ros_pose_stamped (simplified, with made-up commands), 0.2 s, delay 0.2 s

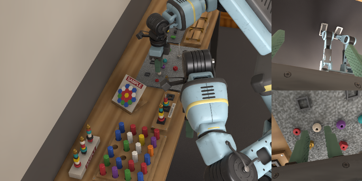R 600 -192 870, -1 1 -100, 1 -100 -1, 27. L 355 293 1093, 0 0 -100, 0 -100 0, 110. Base. Camera 187 1230 2040, 26 -71 -66, -95 -30 -5
right_pose: {position: {x: 0.6000, y: -0.1915, z: 0.8698}, orientation: {x: -1.000, y: -0.003, z: 0.003, w: 0.003}}
right_gripper: {position: 0.0271}
left_pose: {position: {x: 0.3554, y: 0.2934, z: 1.0928}, orientation: {x: 1.000, y: 0.001, z: 0.000, w: 0.001}}
left_gripper: {position: 0.1100}
base: {forward: 0.0000, left: 0.0000, turn_left: 0.000}

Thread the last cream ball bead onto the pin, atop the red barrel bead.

right_pose: {position: {x: 0.6000, y: -0.1917, z: 0.8614}, orientation: {x: -1.000, y: -0.003, z: 0.002, w: 0.002}}
left_pose: {position: {x: 0.3554, y: 0.2934, z: 1.0929}, orientation: {x: 1.000, y: 0.001, z: 0.000, w: 0.001}}
base: {forward: -0.0002, left: 0.0001, turn_left: 0.000}
